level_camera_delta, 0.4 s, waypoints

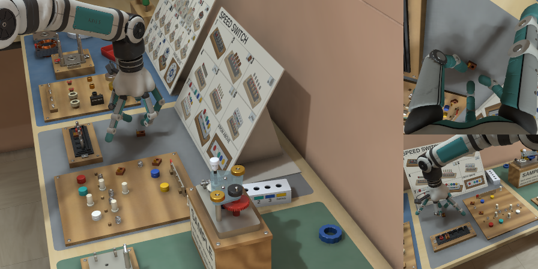R -211 803 1471, 0 100 0, 97 0 -23, 32, tips 0 -24 133, 109 -36 132, 14 20 133, -14 19 133, -112 -36 130. Camera 1642, -3 50 87, 100 6 0

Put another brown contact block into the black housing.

R501516501500500500499t500500500i503499497m500499500r500500500l500500500
